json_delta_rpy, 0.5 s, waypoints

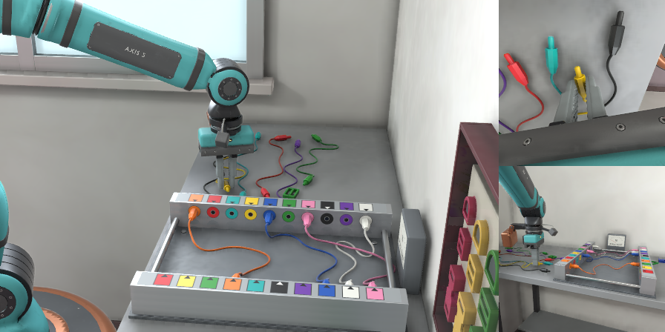R 524 168 24, 0 0 -100, -96 -29 0, 12. Camera 712 -1121 651, -10 91 -41, 99 11 0

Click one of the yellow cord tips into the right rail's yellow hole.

{"arm": {"position": {"x": 0.4, "y": -73.1, "z": 80.4}, "rotation": {"roll": 0.1, "pitch": -0.3, "yaw": 0.0}, "grip": 0.00}}
